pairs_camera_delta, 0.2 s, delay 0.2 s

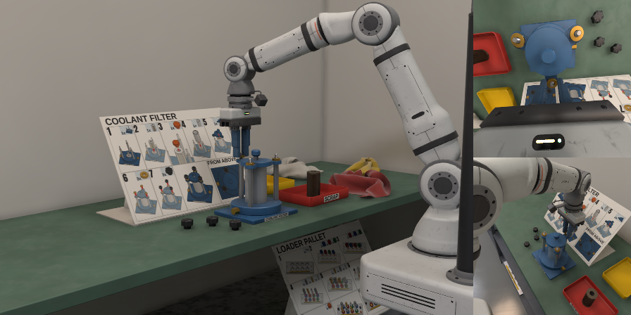R 11 -14 1611, 1 99 15, -73 11 -67, 21. Camera 401, -1 -99 -16

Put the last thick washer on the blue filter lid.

position x=+1 y=+6 z=+1 grip=+11
